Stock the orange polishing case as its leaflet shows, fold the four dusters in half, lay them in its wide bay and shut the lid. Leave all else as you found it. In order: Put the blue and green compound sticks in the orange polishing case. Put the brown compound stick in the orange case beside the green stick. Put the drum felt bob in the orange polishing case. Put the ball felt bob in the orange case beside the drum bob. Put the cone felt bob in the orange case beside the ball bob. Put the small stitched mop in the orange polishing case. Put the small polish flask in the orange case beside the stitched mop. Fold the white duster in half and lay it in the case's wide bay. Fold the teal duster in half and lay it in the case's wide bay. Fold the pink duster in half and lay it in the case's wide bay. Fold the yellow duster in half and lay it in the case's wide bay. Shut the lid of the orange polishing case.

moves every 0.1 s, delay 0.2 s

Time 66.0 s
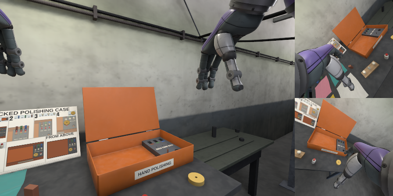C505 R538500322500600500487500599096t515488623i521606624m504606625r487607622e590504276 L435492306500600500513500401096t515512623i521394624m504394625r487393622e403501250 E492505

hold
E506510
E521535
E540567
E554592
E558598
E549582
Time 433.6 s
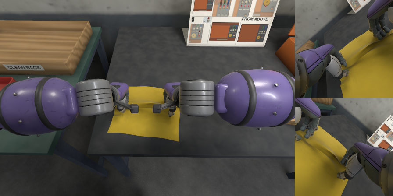C554 R521605317500600501492499600021t515519624i521554622m504555623r487556622e598550280 L480605318500600502490502400014t516469622i520449623m504432624r488439622e403559276 E500554

Rt501512498i500495500m500495500r500495500 L500504500t499499502i500503501m500504501r500505500
Rt501511498i499494499m500494500r500494500 Lt499497501i500504500m500505500r500505500
R500503501t501508498i499494499m501494499 L500504500t499496500i500505500m500506500r500505500
Rt501510498i499493499m501493499 L499504500t500494500i500506499m500506500r500505500
Rt501511497i500492498 L499503500t500494500m500505500r500505500
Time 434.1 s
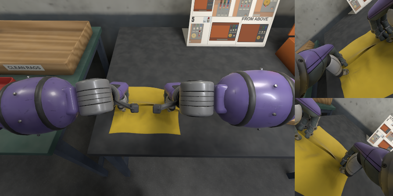C554 R521605317500600502492498600001t515532622i520548623m504548624r487548622e598550280 L480605318500600502490502400011t515468625i521448626m504436626r488446622e403559276 E500554

Rt501512497i500492498m500495499 Lt500499500i500503499m500506500r500505500
Rt501514496i500492497 Lm500506499
Ri499492496 L499503501m500506499
Rt501515496i498491496 Lm500505500
Ri498492496 Lm500504500
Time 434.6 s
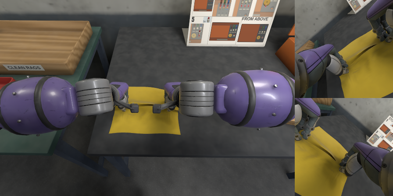C554 R521605318500600502492497600000t515532623i522545624m504544624r487546622e598550280 L480605318500600502490502400003t515467625i521452625m504446625r488453622e403559276 E500554

Lm500505500
Lt500492498i499503499m500501499
R501504500 Lt501485496i499507497m500501499
Lt501479493i499510495m500503497
Lt501479493
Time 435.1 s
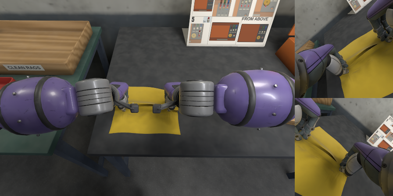C554 R521605318500600502492498600000t515533623i520546624m504544624r487546622e598550280 L480605318500600502490502400000t515467625i521453625m504451625r488453622e403559276 E500554

Lm501503498
L500503501
Li496510496
Lm500503499
hold
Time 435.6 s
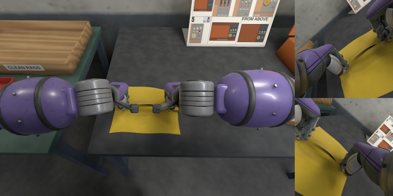C554 R521605318500600502492498600000t515533623i520546624m504544624r487546622e598550280 L480605318500600502490502400000t516464624i523452625m505452624r488453622e403559276 E500554

Li499512495
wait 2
R501502500 L499501501i499511495
R500499500 L499499501
R500496501 L500496501
R499493501 L500493500
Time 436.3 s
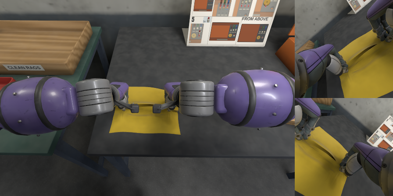C554 R521605317500600502492498600000t515533623i520546624m504544624r487546622e598550280 L480605318500600502491502400000t515464624i521451625m504452624r488453622e403559275 E500554

R500490500 L501490500
R500488499 L500488500
R500487500 L500486500
R500485500 L500485500
R500484500 L500484500
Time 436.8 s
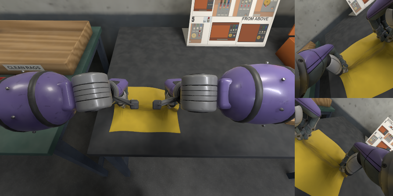C554 R521599317500600502492498600000t515533623i520546624m504544624r487546622e598548280 L480599318500600502491502400000t515464624i521451625m504452624r488453622e403557277 E500554

R500485500 L500485501
R500491500 L500491500
hold
hold
hold
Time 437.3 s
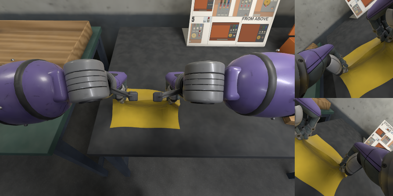C554 R521593317500600502492498600000t515533623i520546624m504544624r487546622e598545281 L480593318500600502490502400000t515464624i521451625m504452624r488453622e403554278 E500554

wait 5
R500494500 L500494500
R500488500e500490503 L500488500
R500482500 L500482500
R500478500 L500478500e501487507
R500473501 L500473501e501484508
R500470502 L500470502e502484508
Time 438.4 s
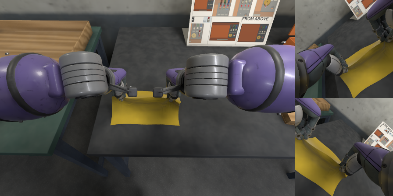C554 R521587317500600502492498600000t515533623i520546624m504544624r487546622e598541282 L480587317500600502490502400000t515464624i521451625m504452624r488453622e404551280 E500554

R500468504 L500469503e504483509
R500468506 L500468506
R500467509 L501467509
R500468512 L501468512
R500469515 L500469515
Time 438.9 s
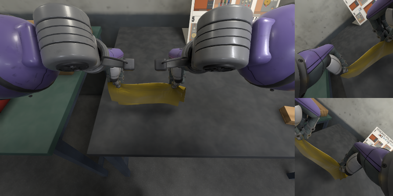C554 R521570319500600502492498600000t515533623i520546624m504544624r487546622e598532285 L480570320500600502491502400000t515464624i521451625m504452624r488454622e406541285 E500554

R500470517 L500470517
R501473518e496484503 L500473518
R501478517 L500479517
R500483515 L501483516
R500488513 L500488513
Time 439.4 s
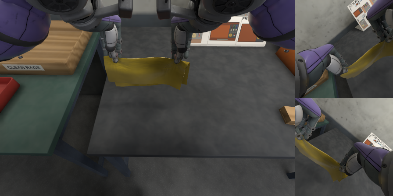C554 R521555328500600502492498600000t515533623i520546624m504544624r487546622e595524287 L480554328500600502490502400000t515464624i521451625m504452624r488454622e409534289 E500554

R500491510 L500491509
R500494506 L500494506
R500498503 L500497503
hold
hold
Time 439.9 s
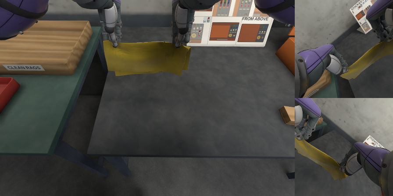C554 R521549333500600502492498600000t515533623i520546624m504544624r487546622e594522288 L481549334500600501490501400000t515464624i521451625m504452624r488454622e411532290 E500554

hold
hold
hold
hold
hold
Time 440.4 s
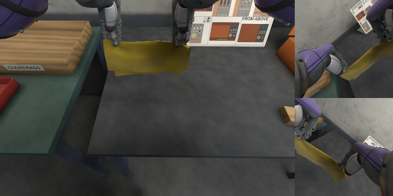C554 R521549334500600502492498600000t515533623i520546624m504544624r487546622e594522288 L481549334500600502490502400000t515464624i521451625m504452624r488454622e411532290 E500554

hold
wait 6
B500498500
B500496500
B500494500
B500492500
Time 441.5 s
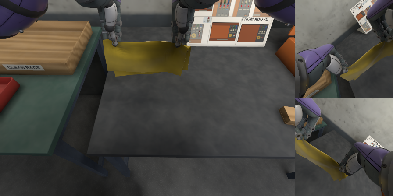C554 R521549334500600502492498600000t515533623i520546624m504544624r487546622e594522288 L481549334500600502490502400000t515464624i521451625m504452624r488454622e411532290 E500554

B500490500
B501489500
B501488500
L500500501 B500486500
B500484499
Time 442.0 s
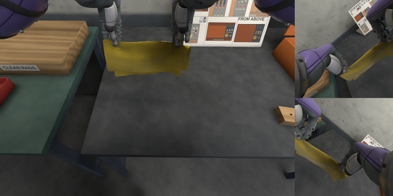C554 R521549334500600502492498600000t515533623i520546624m504544624r487546622e594522288 L481549334500600502490502400000t515464624i521451625m504452624r488454622e411532290 E500554

B501482499
B501480500
B501478500
B501477500
B501476500
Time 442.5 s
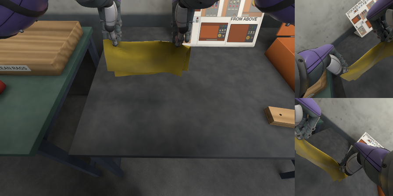C554 R521549334500600502492498600000t515533623i520546624m504544624r487546622e594522288 L481549334500600502490502400000t515464624i521451625m504452624r488454622e411532290 E500554

B500475500
B500474499
B501472499
B501471499
B501469500
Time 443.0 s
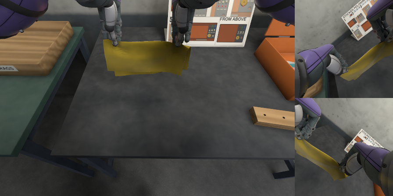C554 R521549334500600502492498600000t515533623i520546624m504544624r487546622e594522288 L481549334500600502490502400000t515464624i521451625m504452624r488454622e411532291 E500554

B501469500
B501467500
B501466499
B501465499
B501465499
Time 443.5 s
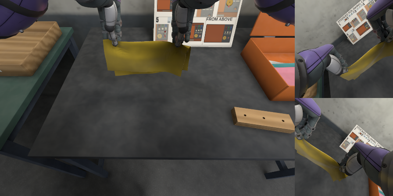C554 R521549334500600502492498600000t515533623i520546624m504544624r487546622e594522288 L481549334500600502490502400000t515464624i521451625m504452624r488454622e412532290 E500554

B502463500
B502463500
B501462500
B501462499
B501461499
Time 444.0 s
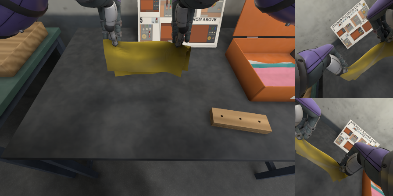C554 R521549334500600502492498600000t515533623i520546624m504544624r487546622e594522288 L480549334500600502490502400000t515464624i521451625m504452624r488454622e411532290 E500554

B501460499
B501461500
B502460500
B502460499
B501459499
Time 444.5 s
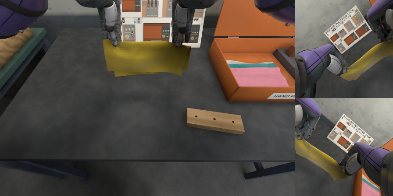C554 R521549334500600502492498600000t515533623i520546624m504544624r487546622e594522288 L481549334500600502490502400000t515464624i521451625m504452624r488454622e411532290 E500554

B501459499
B501460500
B501460500
B501460499
B502460499
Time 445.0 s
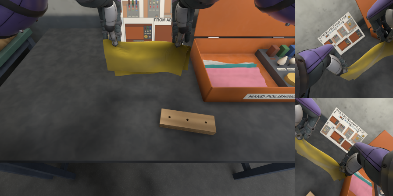C554 R521549334500600502492498600000t515533623i520546624m504544624r487546622e594522288 L481549334500600502490502400000t515464624i521451625m504452624r488454622e411532290 E500554

B502461500
B501461500
B501461499
B501462499
B501463499
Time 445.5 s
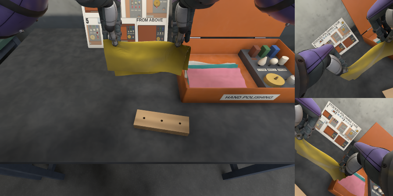C554 R521549334500600502492498600000t515533623i520546624m504544624r487546622e594522288 L481549334500600502490502400000t515464624i521451625m504452624r488454622e412532290 E500554

B501463500
B501465500
B501464500
B501466499
B501466499
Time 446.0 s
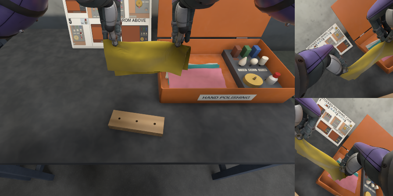C554 R521549334500600502492498600000t515533623i520546624m504544624r487546622e594522288 L481549334500600502490502400000t515464624i521451625m504452624r488454622e411532290 E500554

B501468499
B501469500
B501470500
B501471500
B501473499
